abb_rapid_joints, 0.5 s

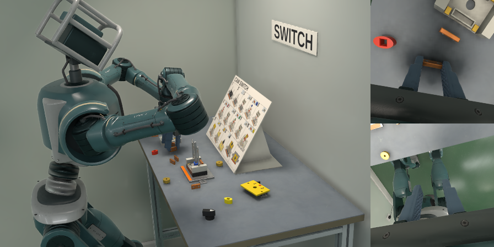R joints 111 41 -89 128 -59 92 -92, 276 -120 1023, -17 -1 -99, 0 -100 1, 33. L joints 96 60 -116 117 80 -79 -18, 379 297 821, -4 17 -99, 97 23 0, 31. Torso joints 347. Base. Camera 29 -1456 1586, 21 91 -35, 97 -25 -7
T_ROB_R: MoveAbsJ [111.2,41.0,-89.3,128.1,-58.6,92.3,-92.2], vmax, fine, tool0;
T_ROB_R: g_MoveTo 33.4;
T_ROB_L: MoveAbsJ [95.8,60.1,-116.0,117.0,79.6,-79.4,-18.5], vmax, fine, tool0;
T_ROB_L: g_MoveTo 30.6;
Set_torso [347.2];
Set_base [0.0,0.0,0.0];

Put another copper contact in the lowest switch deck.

T_ROB_R: MoveAbsJ [111.4,41.0,-89.1,128.0,-58.3,92.4,-92.2], vmax, fine, tool0;
T_ROB_L: MoveAbsJ [102.5,60.2,-115.5,118.8,84.9,-83.5,-21.2], vmax, fine, tool0;
T_ROB_L: g_MoveTo 1.2;
Set_torso [345.8];
Set_base [-0.1,0.0,0.0];
